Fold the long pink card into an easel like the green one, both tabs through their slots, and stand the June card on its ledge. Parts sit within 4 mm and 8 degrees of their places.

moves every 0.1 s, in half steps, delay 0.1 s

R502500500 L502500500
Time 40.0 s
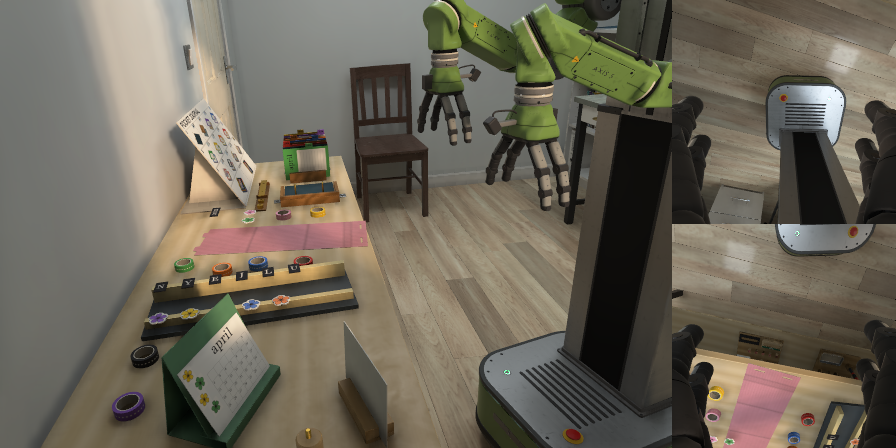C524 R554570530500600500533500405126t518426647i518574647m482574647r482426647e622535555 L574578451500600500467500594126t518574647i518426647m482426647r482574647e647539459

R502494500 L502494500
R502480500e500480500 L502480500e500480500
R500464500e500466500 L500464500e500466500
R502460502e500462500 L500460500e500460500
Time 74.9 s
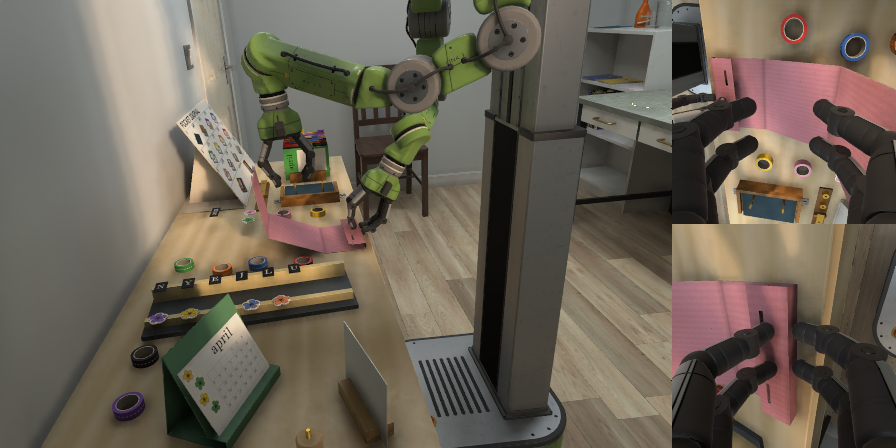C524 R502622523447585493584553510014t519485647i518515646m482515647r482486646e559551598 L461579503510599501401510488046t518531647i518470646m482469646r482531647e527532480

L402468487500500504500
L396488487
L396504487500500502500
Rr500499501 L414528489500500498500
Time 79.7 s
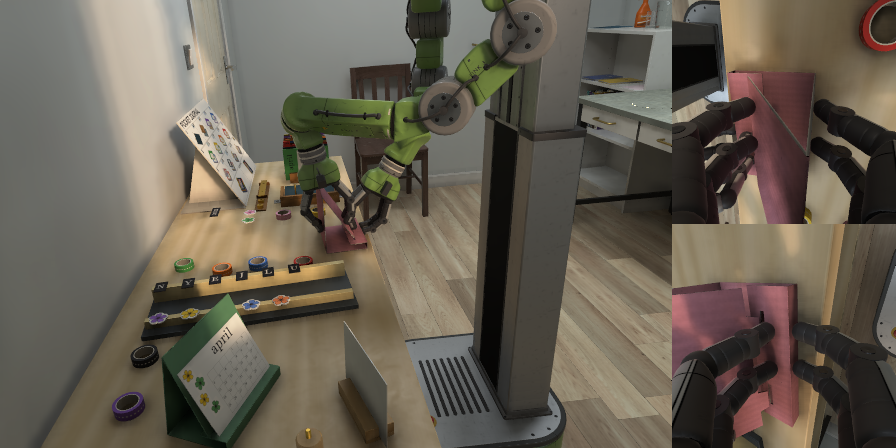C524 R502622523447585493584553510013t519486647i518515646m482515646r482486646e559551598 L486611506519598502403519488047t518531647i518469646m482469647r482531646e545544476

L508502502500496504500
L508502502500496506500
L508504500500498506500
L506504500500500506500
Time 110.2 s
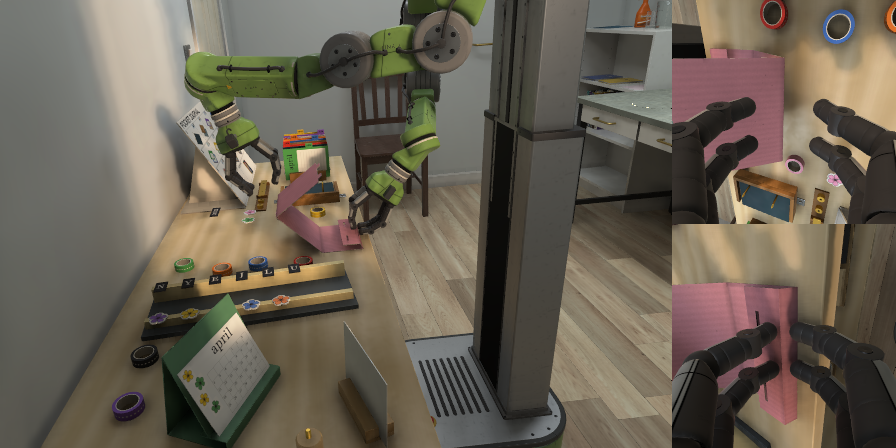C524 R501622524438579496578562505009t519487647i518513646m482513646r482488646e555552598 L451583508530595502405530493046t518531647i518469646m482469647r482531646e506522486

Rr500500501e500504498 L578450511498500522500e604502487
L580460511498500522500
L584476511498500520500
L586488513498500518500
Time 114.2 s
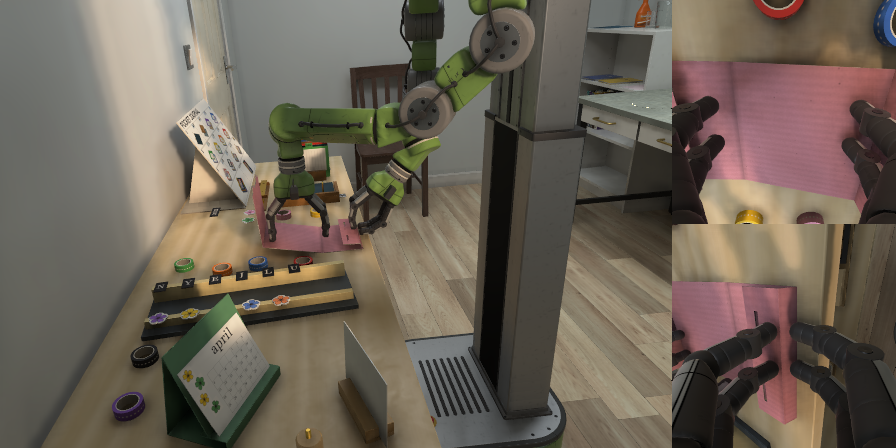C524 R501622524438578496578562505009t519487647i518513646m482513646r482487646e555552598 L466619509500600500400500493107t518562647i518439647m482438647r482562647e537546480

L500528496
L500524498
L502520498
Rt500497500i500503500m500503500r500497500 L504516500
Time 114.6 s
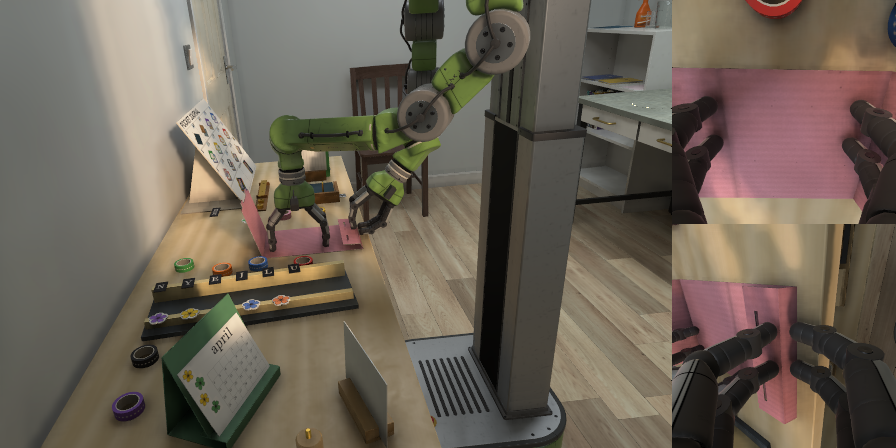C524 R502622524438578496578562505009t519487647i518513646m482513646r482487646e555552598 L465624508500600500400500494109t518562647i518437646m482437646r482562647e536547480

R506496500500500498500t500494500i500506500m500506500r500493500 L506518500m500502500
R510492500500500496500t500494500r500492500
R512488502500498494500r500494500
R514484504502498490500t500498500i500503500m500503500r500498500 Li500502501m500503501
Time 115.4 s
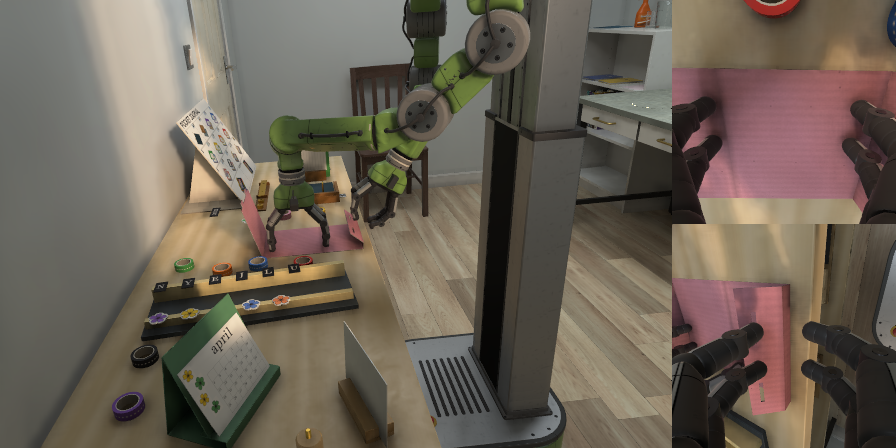C524 R506616524450587496586550506036t519474647i518526646m482525646r482474646e558551599 L465624508500600500400500494109t518562647i518437646m482436646r482562646e535547480

R494470502504500462500 Li500503502
R494476500504500462500t500497500i500503500m500503500r500497500 Lm500505501
R490486500504500464500t500494500i500506500m500507500r500494500 Li500503502
R484492500504500468500i500506500
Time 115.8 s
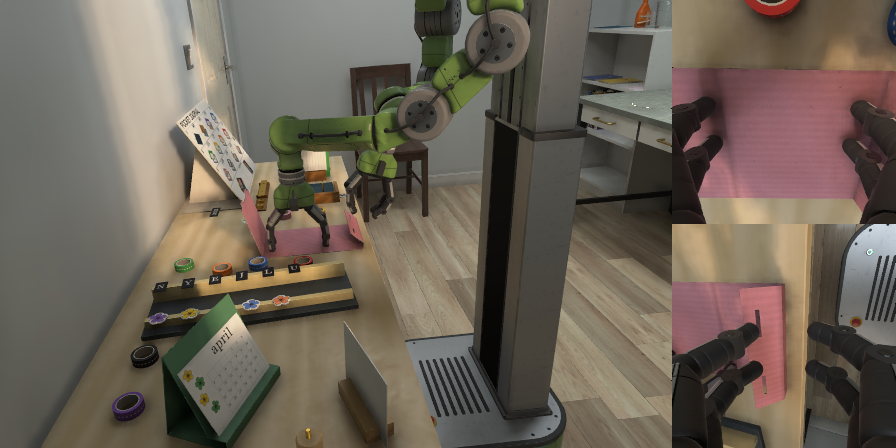C524 R505612525475597498596525507042t519471647i518529646m482528646r482471646e563551590 L465624508500600500400500494109t518562647i518437646m482438646r482562646e535547480

R478496500502500472500 Li500504502
R476496500502500474500
R478496498502500480500 Lm500504502
R482498498502500486500 Li500504501
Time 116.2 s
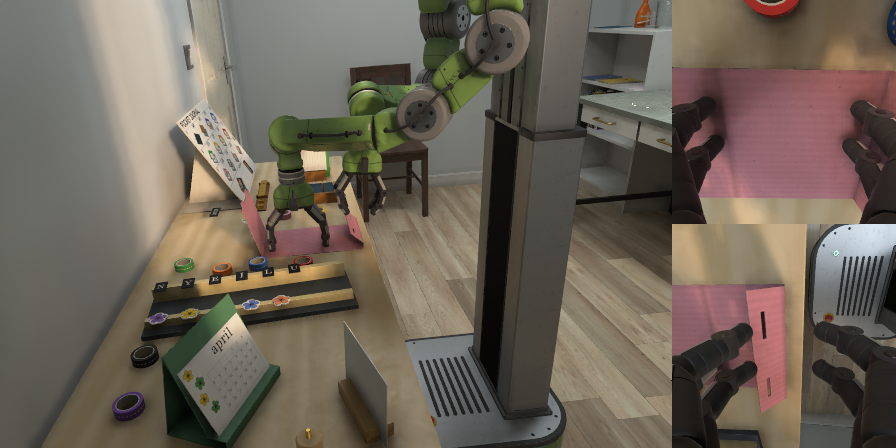C524 R502611524493600499599507507049t519467647i518533646m482533646r482467646e559552580 L465624508500600500400500494109t518562647i518437647m482438647r482562646e535547480

R490500500502500492500
Lm500503501
Li500505501
hold
hold
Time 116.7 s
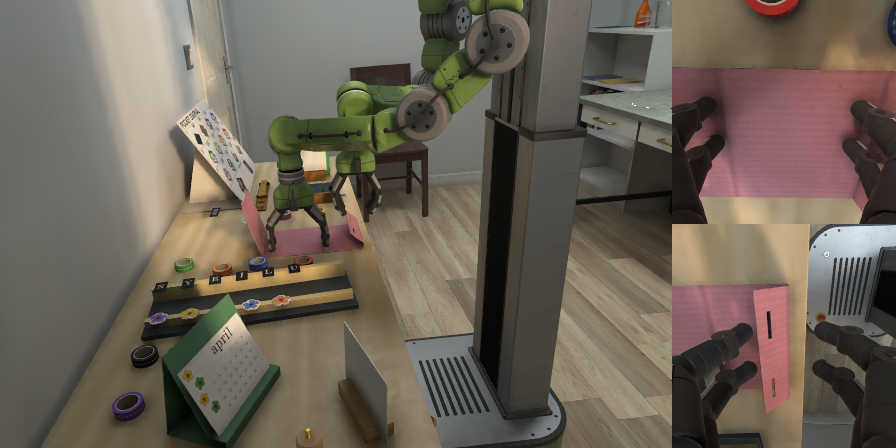C524 R501611524496600500600504507050t519467647i518533646m482533646r482467646e558552578 L465624508500600501400500494109t518562647i518437647m482439647r482562646e535547480

hold
R498502500 Lr500500501
R496502502
Li500505501
Lm500502501
hold
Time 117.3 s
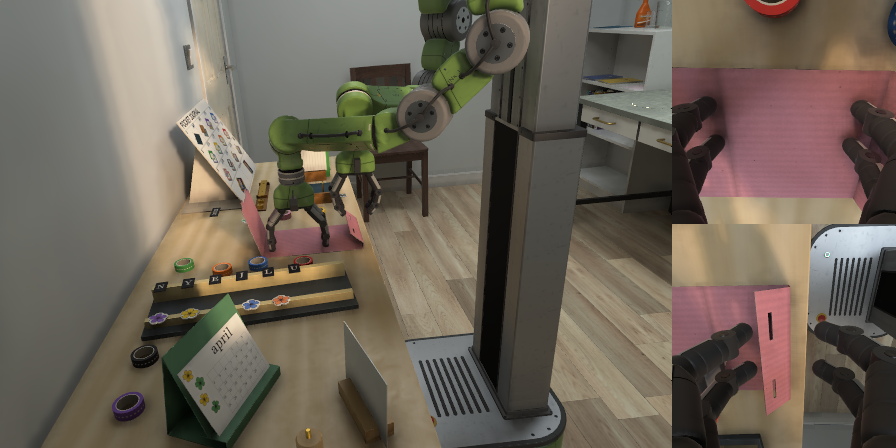C524 R500611525496600500600504507050t519467647i518533646m482533646r482467646e558552578 L465624508500600501400500494109t518562647i518438647m482439647r482562647e535547480

hold
R500508500500500508500e508488512 Lm500501500e506508500
R502514500498500516500 Li500506501
R504518500498500520500
R506518500498500522500 Li500506501
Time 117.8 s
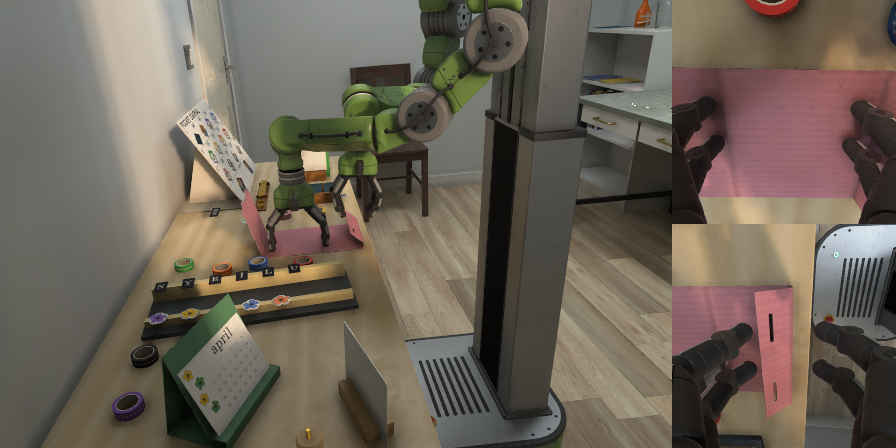C524 R500613524487599499599513507050t519467647i518533646m482533646r482467646e560551582 L465624508500600501400500494109t518562647i518437646m482439646r482562647e535548480

R504516500498500516500
R502514500498500508500
R502510500
R502510500500500496500 Lm500500501
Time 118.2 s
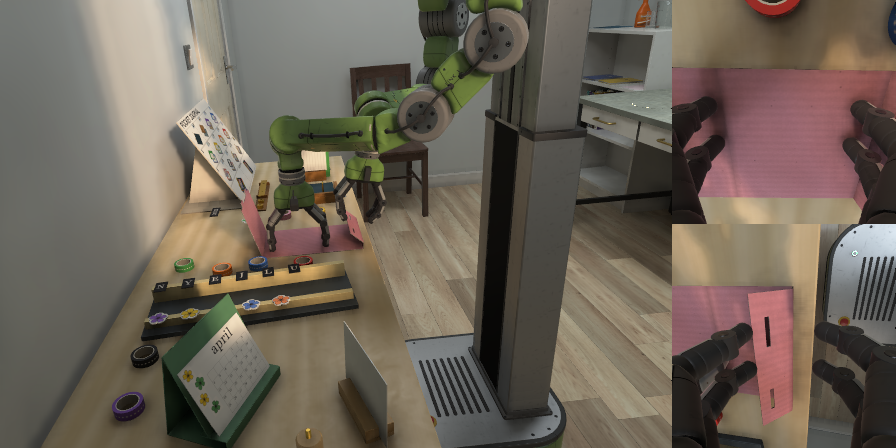C524 R501616524479598499598521507050t519467647i518533646m482533646r482467646e562551585 L465624508500600501400500494109t518562647i518438646m482439646r482562647e535548480

R500512502500500490500
R500512502500500486500
R500512500502500486500
R500512500502500486500 L506518498498498500500r500500499
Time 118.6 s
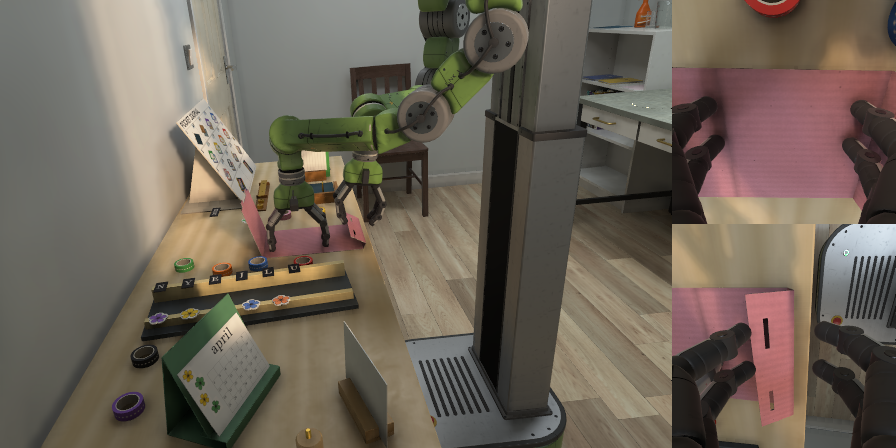C524 R501618524487599499599513507051t519466647i518533646m482533646r482466646e561551582 L465624508500600501400500494109t518562647i518438646m482439647r482562647e535548480

R500512500502500486500 Li500506502m500500501
R500510502500500488500r500502500
Rt500502499r500503500
Rt500503499 Lr500500501
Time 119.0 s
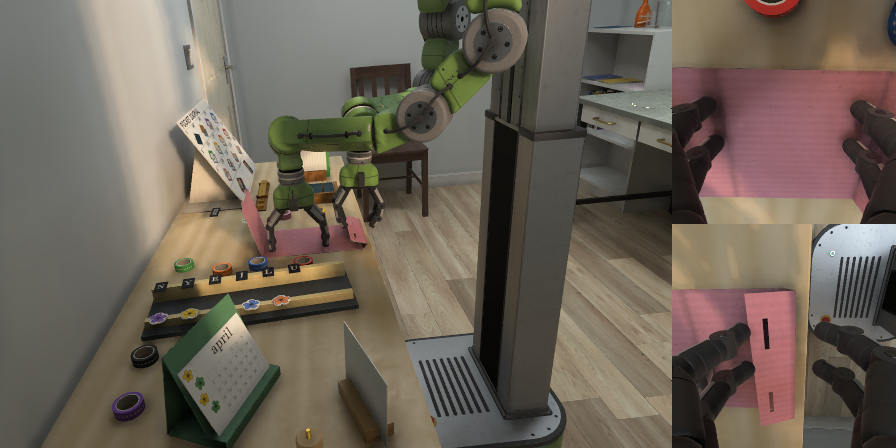C524 R501620524494600499600506507051t519465647i518533646m482533646r482465646e559552580 L465624508500600501400500494109t518562647i518437647m482438647r482562646e535548480

Rt500502500i500499500m500499500 Li500507501
Rt500506499i500493499m500493499r500508499
Rt500510499i500487498m500487498r500514498 Lm500499500
Rt500511498i500485497m500485497r500516497 Lm500499500
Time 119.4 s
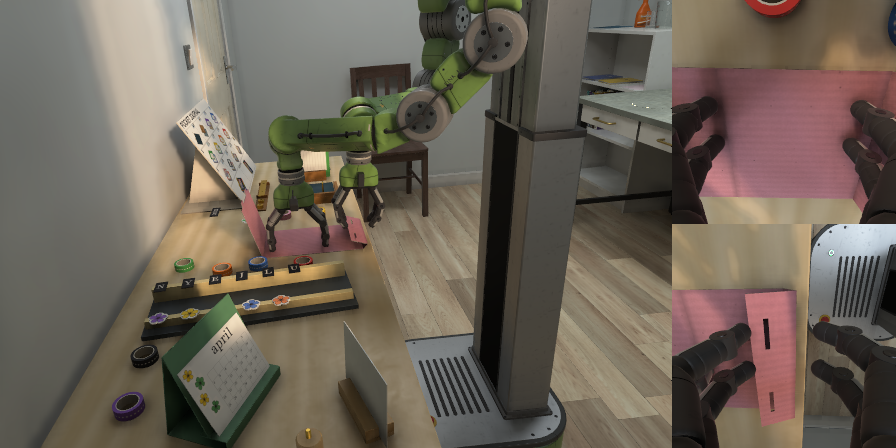C524 R501620524494600499600506507043t519469646i518528646m482528646r482469646e559552580 L465624508500600501400500494108t518562647i518438647m482439647r482562646e535548480

Rt500506499i500493498m500493498r500509498
Rt500505500i500496500m500496500r500507499
R500502500t500497501i500507502m500506502r500497501
Rt500492502i500513503m500513503r500489503
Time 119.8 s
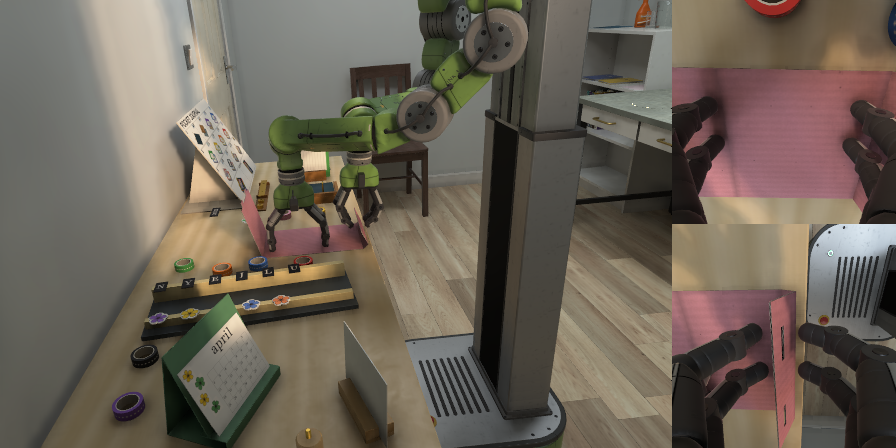C524 R502620525495600499600506507029t519476646i518520645m482520645r482478645e559552580 L465624508500600501400500493108t518562647i518438646m482439647r482562647e535548480

Rt500491501i500513502r500489502
Lr500499501
hold
Li500506502m500498500
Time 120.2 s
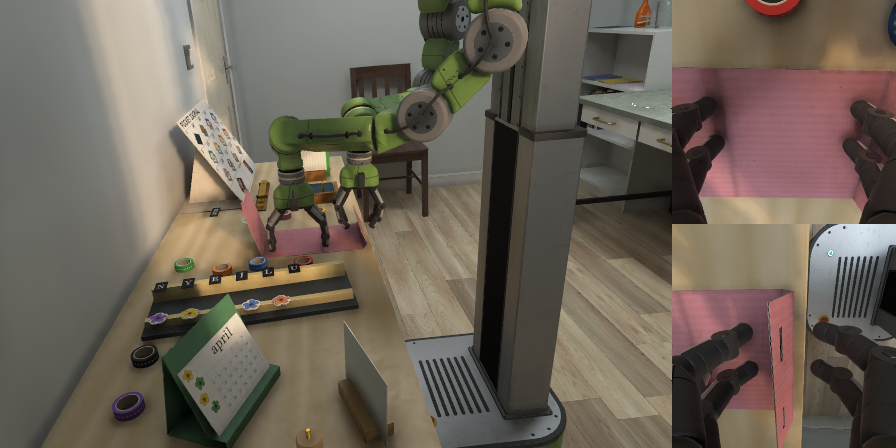C524 R502620524495600499600506507050t519467647i518533647m482532647r482468647e559552580 L465624508500600501400500493108t518562647i518438646m482439647r482562647e535548480

R500494498500500502500
R500486498500500504500 Lr500499500
R500478498500500510500
R500472496500500514500i500499500m500499500r500501500
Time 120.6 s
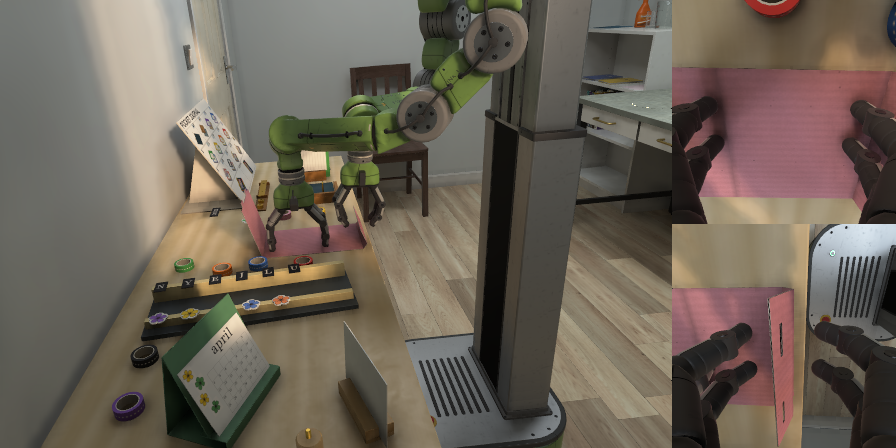C524 R502618524491600499599509507050t519467647i518533647m482532647r482467647e560552581 L465624508500600500400500493108t518562647i518438647m482438647r482562647e535548480

R498472496500500516500t500506500i500494500m500494500r500506500
R498474498498500514500t500512500i500488500m500488500r500512500
R498478500498500516500t500512500i500488500m500488500r500512500
R500484500498500518500t500512500i500488500m500488500r500512500
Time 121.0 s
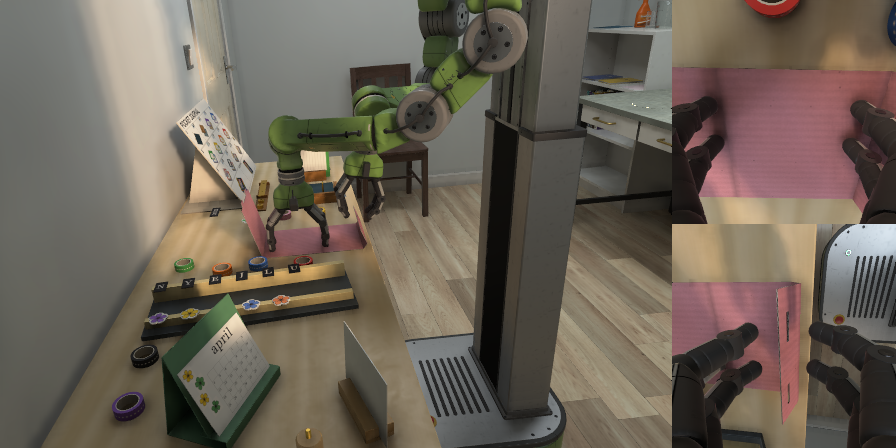C524 R501612524480598499598520507031t519477647i518524647m482523647r482476647e561550585 L465624508500600500400500493108t518562647i518438647m482438647r482562646e535548480

R502490500498500518500t500502499i500496499m500496499r500504499
R506496502498500520500t500507498i500489497m500489497r500511497 Lr500499501
R512502502498500520500t500504500i500496500m500496500r500504500
R518504502498500522500t500505499i500494498m500494498r500506498
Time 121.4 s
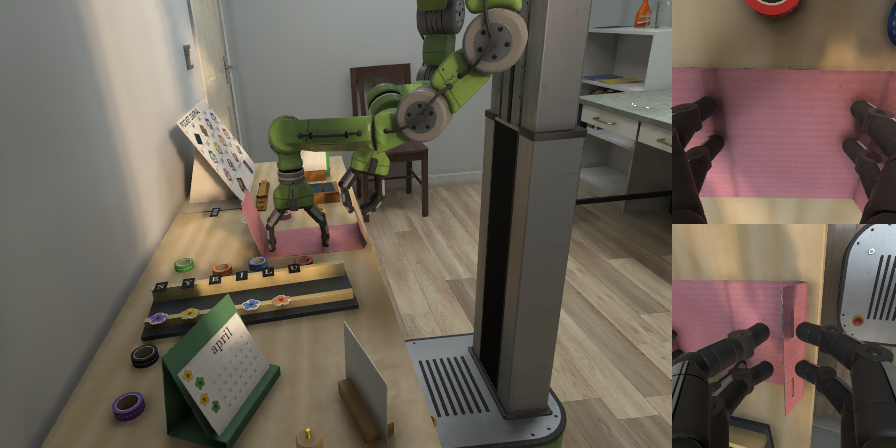C524 R502611524467594498594534507014t519484645i518514645m482514645r482486645e562549592 L465624508500600500400500493108t518562647i518438647m482438647r482562646e535548480

R520504500498500522500t500508498i500489496m500489496r500511496
R520506502498500520500t500499500i500500501m500500501r500500501
R518510502498500520500t500503499i500495499m500495499r500505499 Li500506501m500498499
R516516500498500520500t500496502i500506503m500506503r500494503
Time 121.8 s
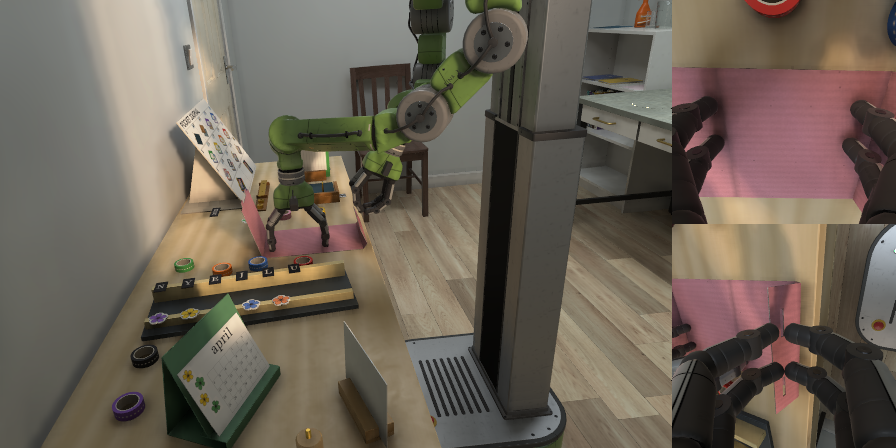C524 R506612524452588497588548506007t519487645i518510645m482510645r482490645e559549599 L465624508500600500400500493108t518562647i518438647m482438647r482562647e535548480

R514522500498500518500t500498502m500505502
R510526500498500516500 Lm500500501
R506526502498500512500 Lm500501501
R500520500
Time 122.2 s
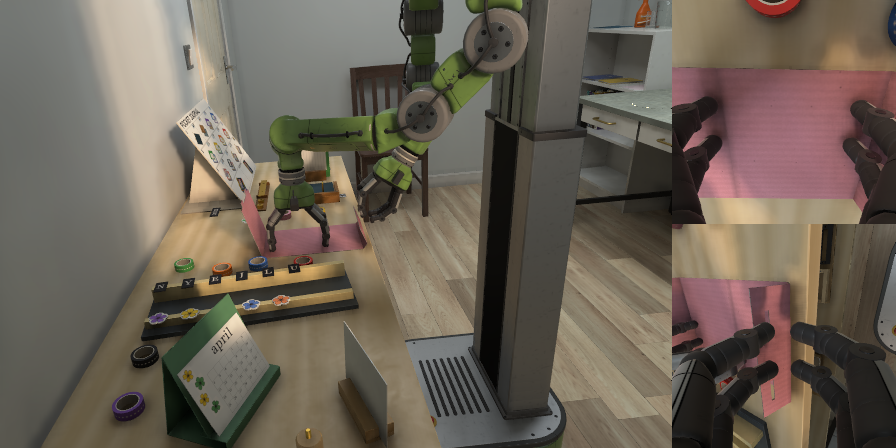C524 R508616524442582496581558506013t519485647i518514646m482514647r482486646e553549601 L465624508500600500400500493108t518562647i518438646m482436646r482562647e535548480

R492514500500500502500 Lm500502500
R484508498
R480508498500500498500
R478508498500500496500 Lm500503501r500498501
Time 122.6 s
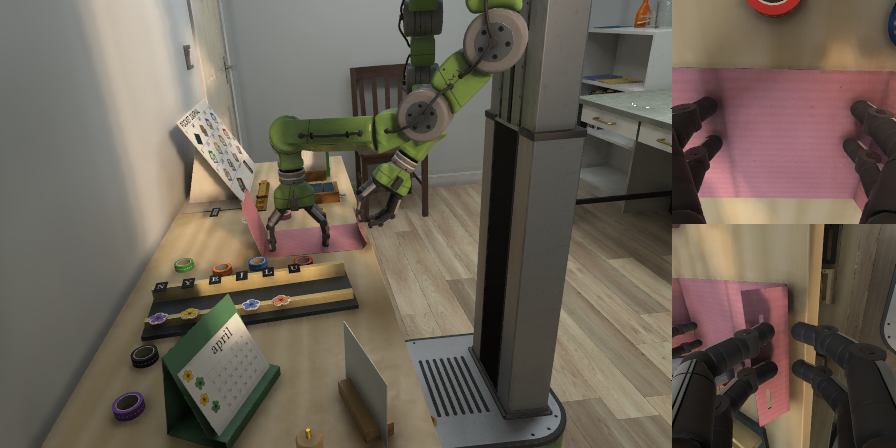C524 R506618524442581496581558505013t519485647i518514646m482514647r482486646e555550600 L465624508500600500400500493108t518562647i518438646m482437646r482563647e535548480

R480510498500500494500 Li500505503
R482512498500500494500
R484512498500500494500t500501499
R488510500 Li500505502
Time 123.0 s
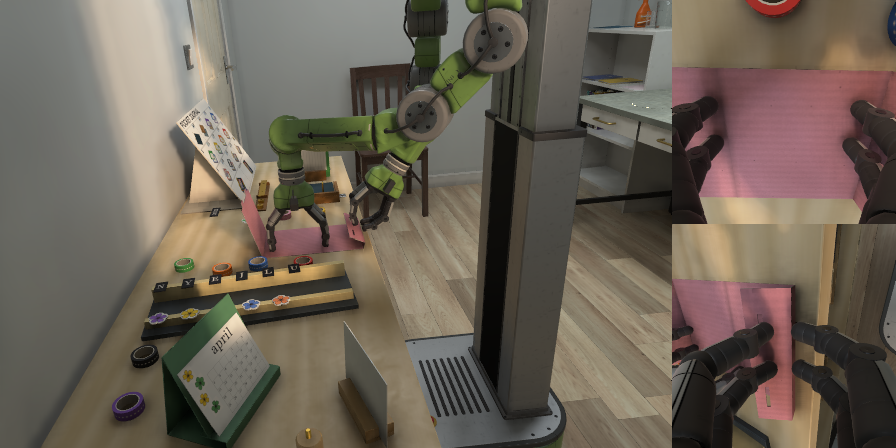C524 R502621524445583496583555505013t519485647i518514646m482514647r482486646e558551598 L465624508500600500400500493108t518562647i518438647m482438647r482562647e535548480

R490508500502498496500 L506518498r500498500
R494508500 Li500505501
R494504498500500498500 Lm500501500
hold
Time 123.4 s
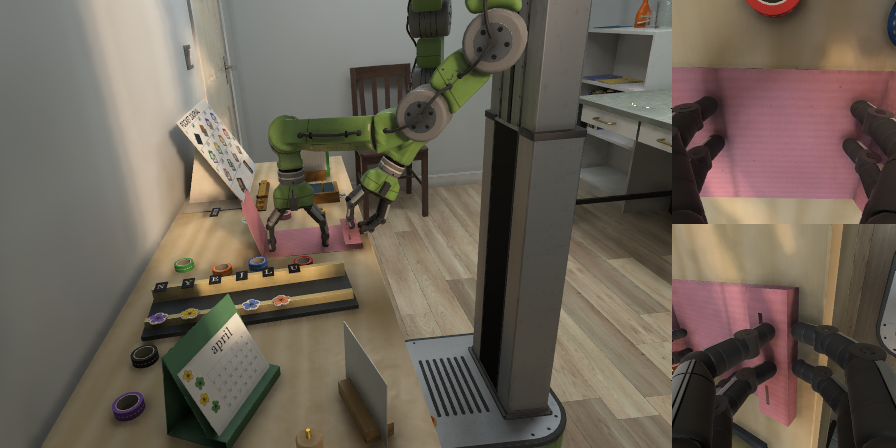C524 R501622524447585496584553506012t519486646i518514646m482514647r482485646e559551597 L465624508500600500400500493108t518562647i518438647m482439647r482562646e535548480

R498500500
Lm500501500
Rr500500501
Lr500497501
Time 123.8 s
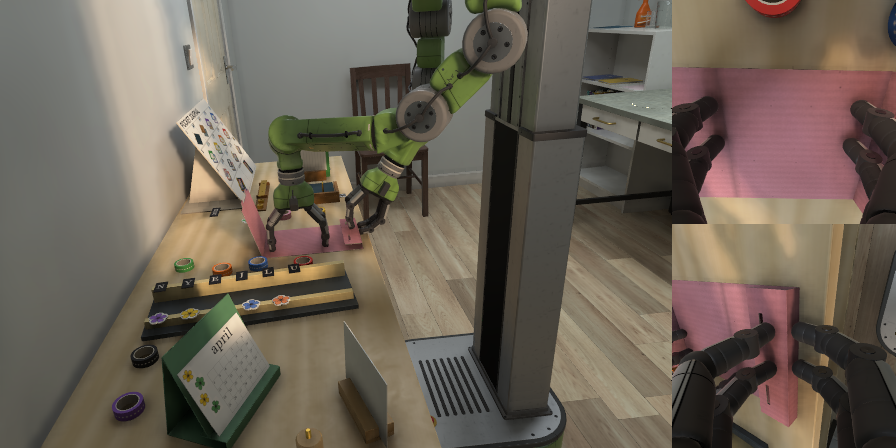C524 R501622524447585496584553506013t519486646i518514646m482515647r482485647e559551597 L465624508500600500400500493108t518562647i518438647m482439647r482562646e535548480

hold
hold
hold
R502502500r500500499 Lr500497502
Lm500501500
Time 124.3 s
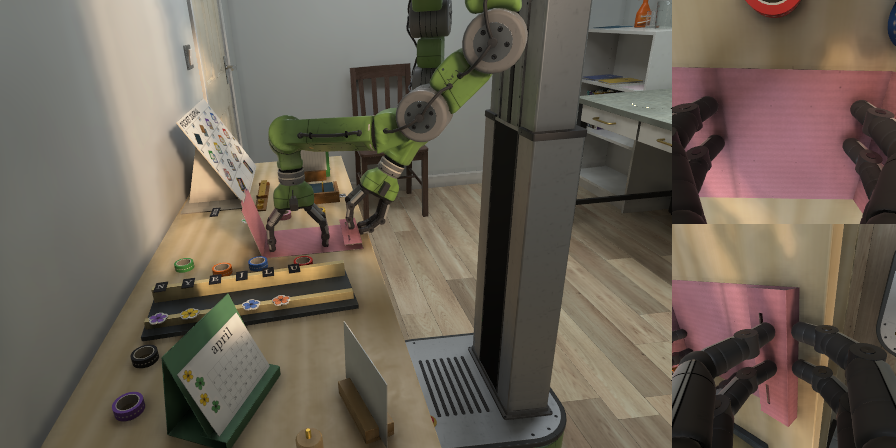C524 R501622524447584496584553506013t519486646i518514646m482515647r482485647e559551597 L465624508500600500400500493108t518562647i518438647m482438647r482562646e535548480

R502500500r500501499 L506516498i500504501m500500501
L506510498m500500501
L506498498m500499500
L506482498m500499500
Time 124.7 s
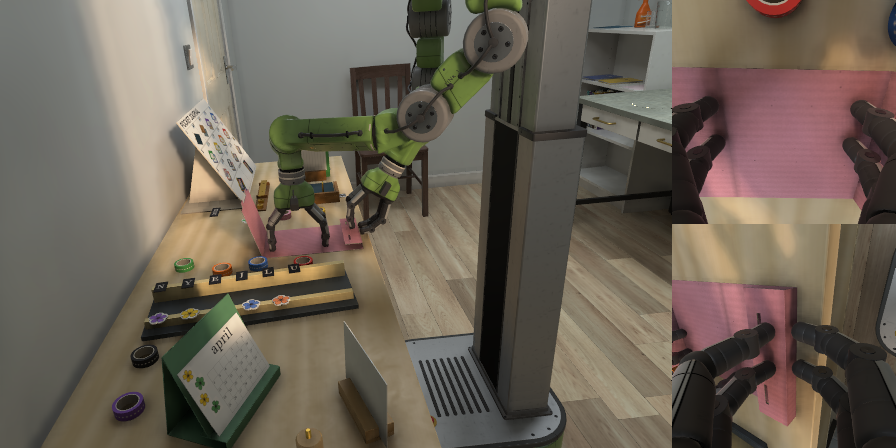C524 R501622524447585496584553506013t519486646i518514646m482515647r482485647e559551597 L465624508500600500400500493107t518562647i518439647m482439647r482563647e535548480

Rr500502500 L506464498t500497500i500503500m500501500r500497500
L508448500t500492500i500506499m500508500r500495499
L514440500t500488500i500509499m500511500r500492499
L518434500t500490500i500510499m500511499r500491499
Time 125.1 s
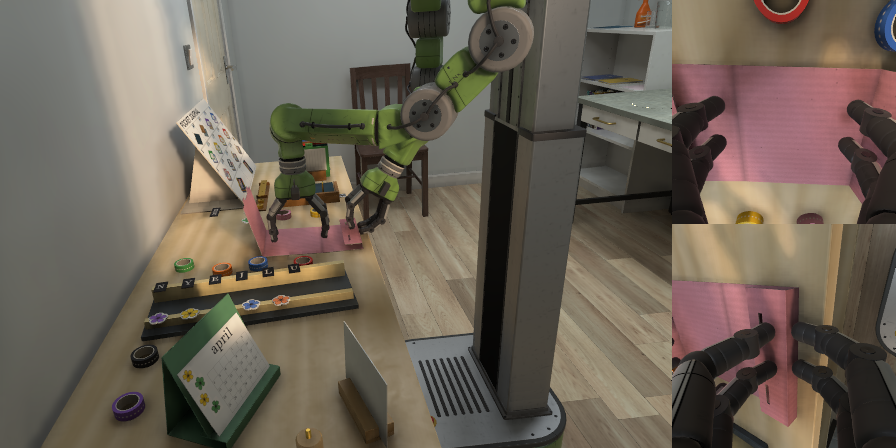C524 R501622524447585496584553506013t519486646i518514646m482515647r482485647e559551597 L467614508499600500400499493093t518555647i518447647m482444647r482556647e538546479

L522428498t500493500i500511500m500511500r500490500
L524426498t500495500i500512500m500511500r500489500
L526424498t500495500i500512500m500512500r500488500
L530424498500500496500t500494500i500512500m500512500r500489500
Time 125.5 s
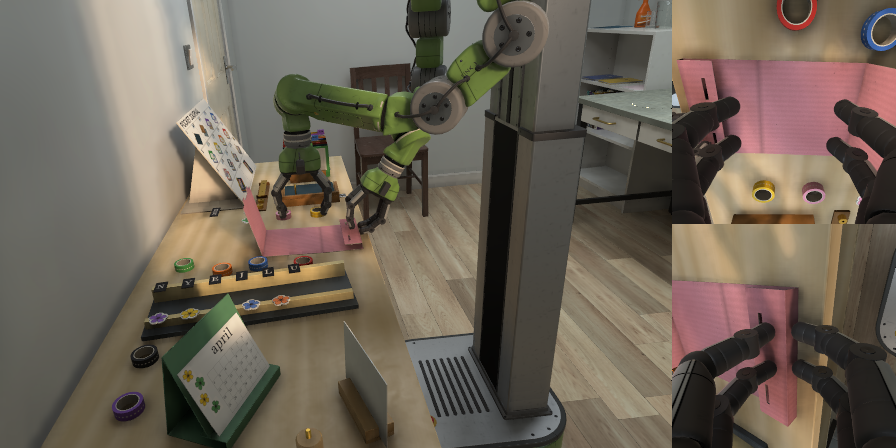C524 R501622524447585496584553506013t519486646i518514646m482515647r482485647e559551597 L472599508499600500400499493071t518547647i518460647m482457647r482544647e543543477

L530424498t500493500i500505500m500512500r500488500
Rr500502499 L528426498500500494500t500492500i500505500m500505500r500495500
L520432498500500494500t500490500i500504500m500505500r500495500
L504440496500500492500t500499500r500497500
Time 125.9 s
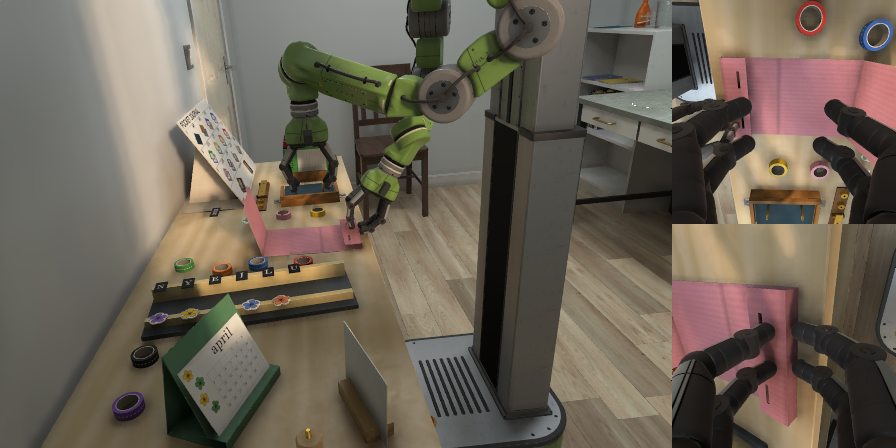C524 R501622524447585496584553506013t519486646i518514646m482515647r482486647e559551597 L477586507501600501400501493057t518539647i518466647m482467647r482535647e545539477

L488446494500500492500t500496499i500509498m500510498r500490498
L476452494500500492500t500496500i500501500m500501500r500497500
L474458494500502492500t500496500i500503500m500503500r500497500
L480472494t500494499i500504499m500504499r500495499
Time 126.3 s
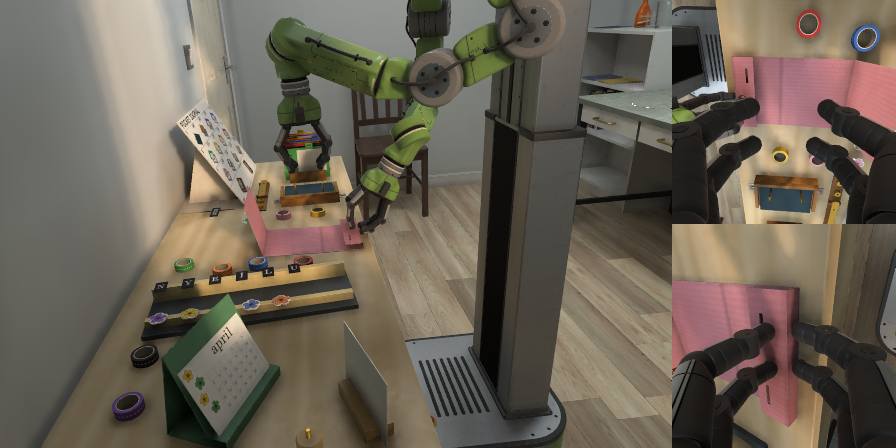C524 R501622524447585496584553506013t519486646i518514646m482515647r482486646e559551597 L474575506506600501400506493046t518533646i518472646m482472646r482529646e540531478

Rr500501500 L490486496500500498500t500498500i500498500m500498500r500502500
L498496498
hold
Rr500500499
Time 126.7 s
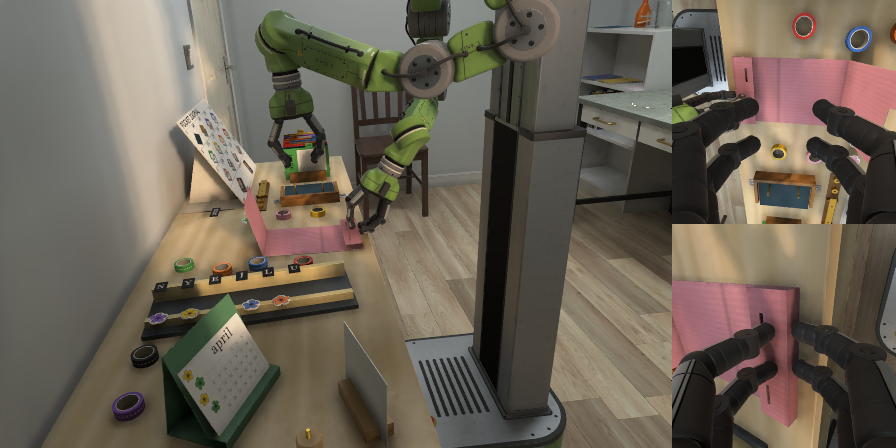C524 R501622524447585496584553506013t519486646i518514646m482515647r482486647e559551597 L472572506508600501401508493045t518531646i518470646m482470646r482530646e537528479

Rr500500499
hold
Rr500500501
R502500498
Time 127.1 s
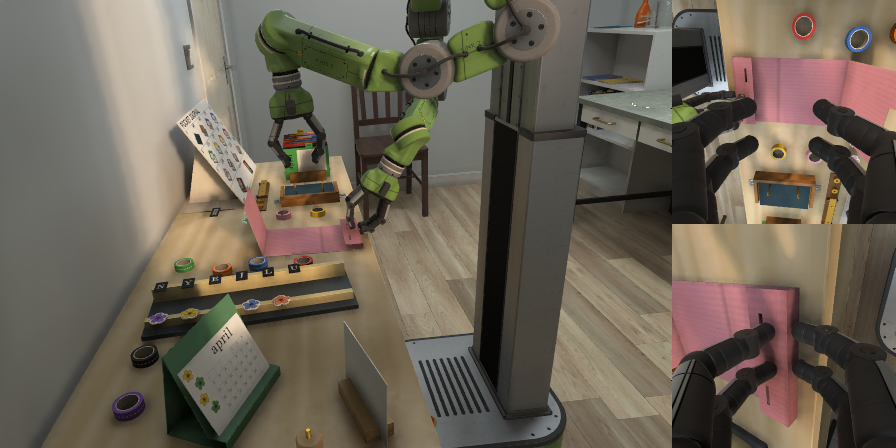C524 R501622524447585496584553506013t519486646i518514646m482515647r482486646e559551597 L472572506508600501401508493045t518531646i518470646m482470646r482531646e537528479

R504500498
hold
hold
hold
R502498500 L480504498
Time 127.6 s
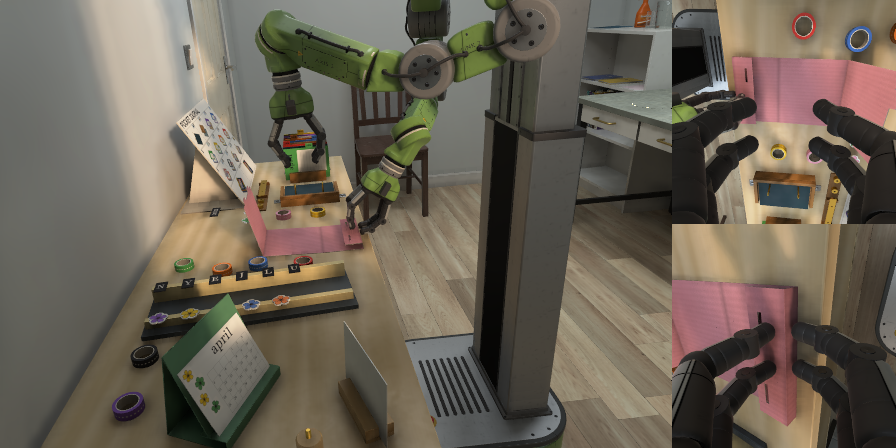C524 R501622524447585496584553506012t519486646i518514646m482515647r482485647e559551597 L472572506508600501401508493045t518531646i518470646m482470646r482531646e537528479

R504496500r500502499 L454510497500500502500
R506496500 L422518493
R506498500 L404522493500500504500
R504498500 L392526491
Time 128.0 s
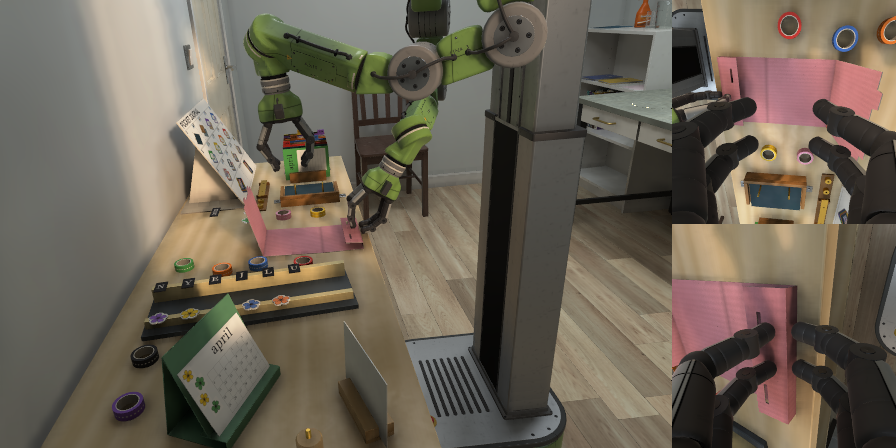C524 R502621524447584496584553506012t519486646i518514646m482515647r482485647e558551597 L463575505508600500401508493045t518531646i518470646m482470646r482531646e529528481

L392528491500498506500
R502500500 L394528491
R502502500 L404530491500500506500
L418530493500500506500
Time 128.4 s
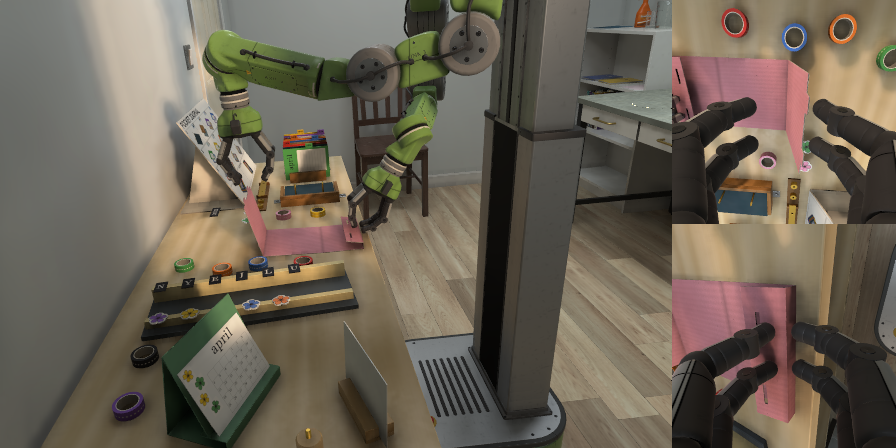C524 R502621524447585496584553506012t519486646i518514646m482515647r482486646e558551598 L441581504507600500400507493045t518531646i518470646m482470646r482531646e511528484

R502504500 L434532493
R500504500 L454530497
L470532496
Rr500501500 L482540498
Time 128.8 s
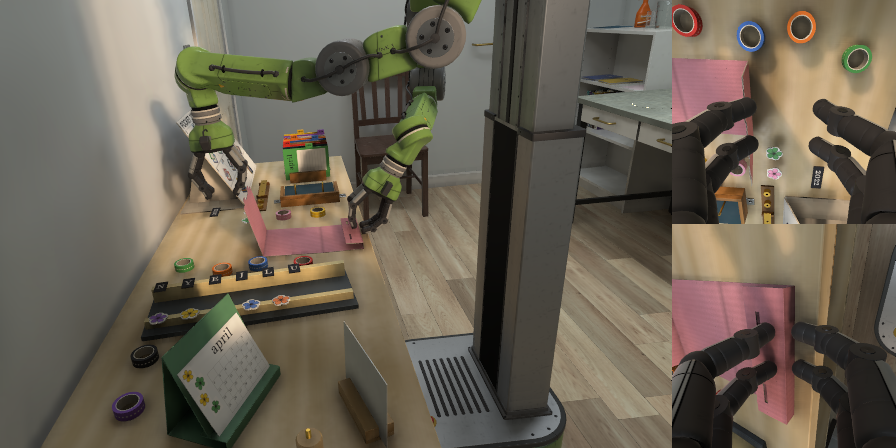C524 R502622524447585496584553506012t519486646i518514646m482515647r482486646e558551598 L425588503505600500400505493045t518531646i518470646m482470646r482531646e497524485

L488552498
R502500500 L494570498
L500584498500500500500
Rr500501500 L504588500500500498500
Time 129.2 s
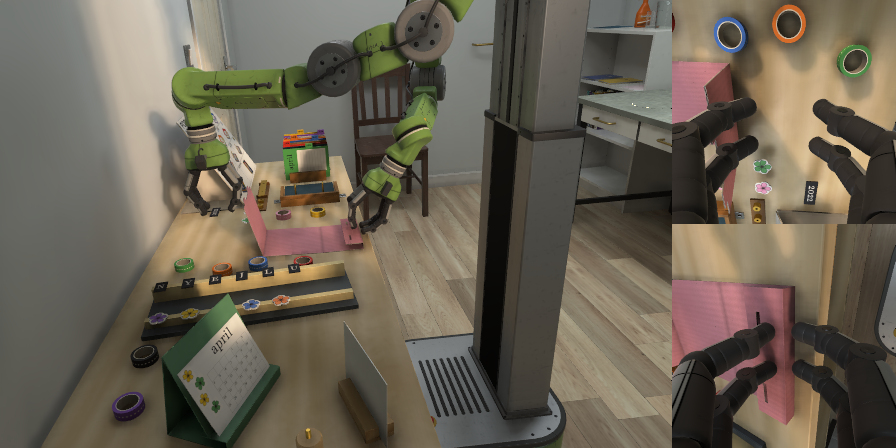C524 R502622524447585496584553506012t519486646i518514646m482515647r482485647e558551598 L423598502505600500400505493045t518531646i518470646m482470646r482531646e495525485

L506578500502500498500
L510554500502500496500
L518528500502500492500
L532492502502500486500
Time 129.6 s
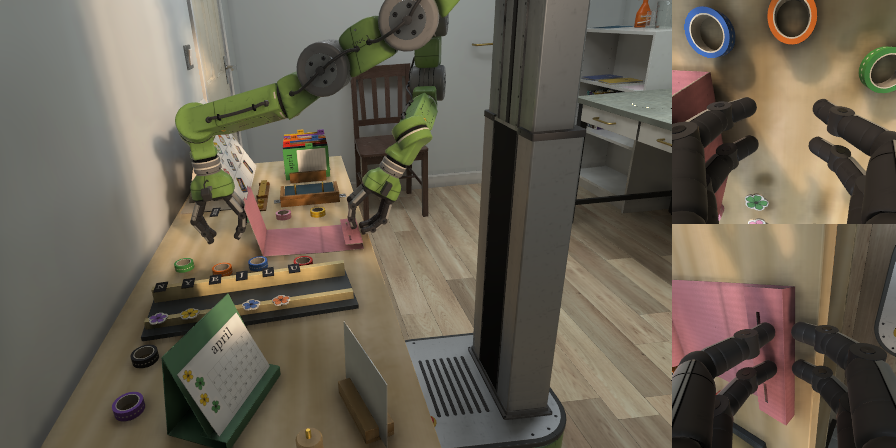C524 R502622524447585496584553506012t519486646i518514646m482515647r482485647e558551598 L424614502508600500401508493045t518531646i518470646m482470646r482531646e490524486

L546470503502500478500
L550462503502500474500
L550464503502500470500e482480502
L548472501502500468500e476472502
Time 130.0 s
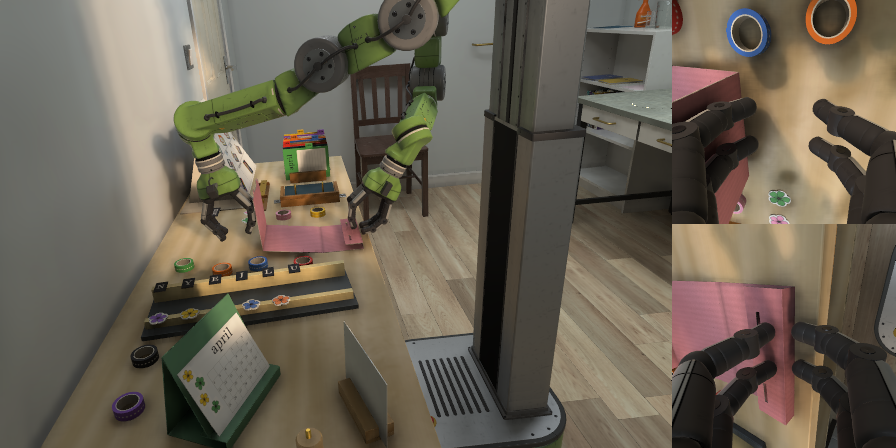C524 R502622524447585496584553506012t519486646i518514646m482515647r482485647e558551598 L433609503524597502403524493045t518531646i518470646m482470646r482531646e488521486

Re502504500 L544474502502500468500e464464504
Re500498498 L542474502502500470500e468466504
L542476502502500474500e482478502
L544478502502500478500e496494500
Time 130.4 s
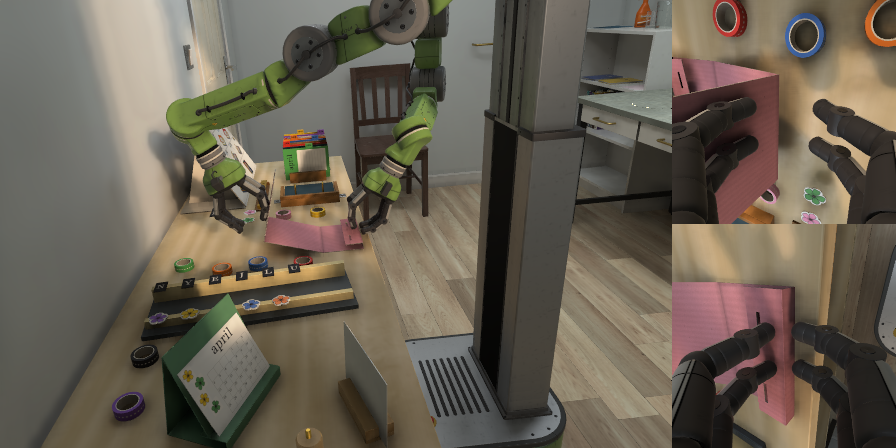C524 R502622524447585496584553506012t519486646i518514646m482515647r482486647e558551598 L442605504544590503410544493045t518531646i518470646m482470646r482531646e483516487

L542480502502500480500e506506498
L536484502502500484500e510512498
L528488502502500488500e508512498
Le504504500
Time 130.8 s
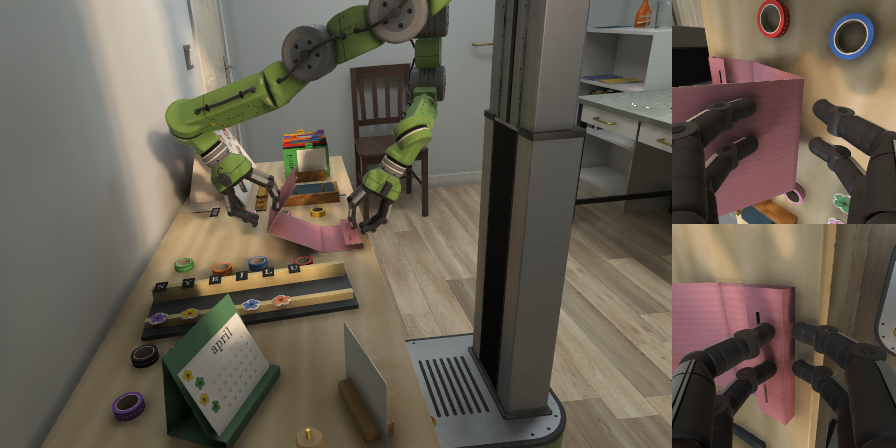C524 R502622524447585496584553506012t519486646i518514646m482515647r482485647e558551598 L449601504554584504416554494045t518531646i518470646m482470646r482531646e485518487

hold
hold
hold
Rr500501499
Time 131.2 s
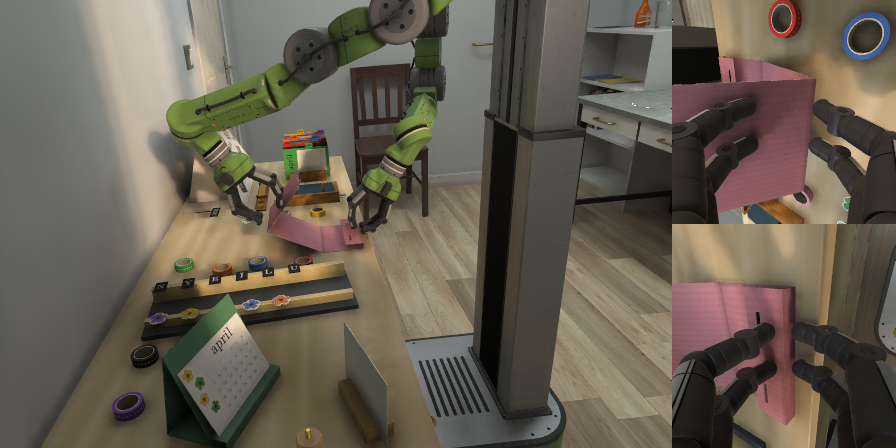C524 R502622524447585496584553506012t519486646i518514646m482515647r482485647e558551598 L450601504556583504417556494045t518531646i518470646m482470646r482531646e485518487

L506498498
hold
L506498498
hold
